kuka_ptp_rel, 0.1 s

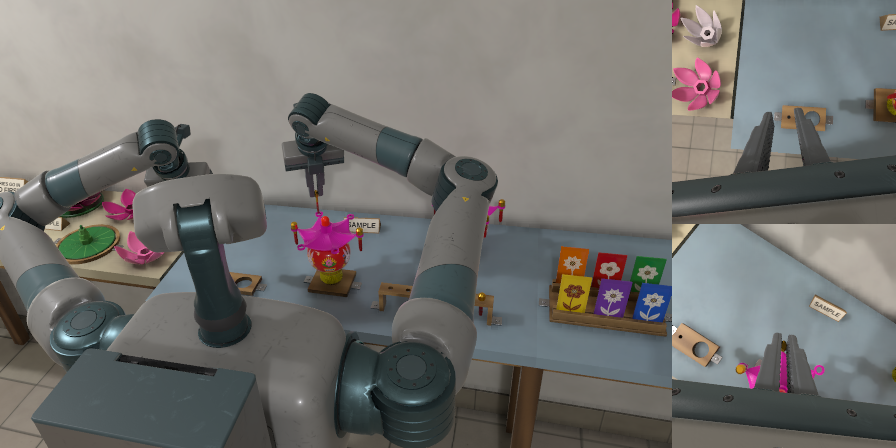R joints 97 8 -76 85 -105 90 52, 697 89 224, 39 17 -91, 40 -92 0, 8. L joints 94 59 -69 125 -98 103 72, 567 330 220, 41 7 -91, 18 -98 0, 30. Torso joints 574. Base. Camera -435 -322 928, 79 26 -56, 26 -96 -8

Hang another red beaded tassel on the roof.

R: PTP_REL {A1 -0.89, A2 0.19, A3 -0.53, A4 0.58, A5 -0.78, A6 -0.63, A7 0.39}
R: GRIP(5.9)
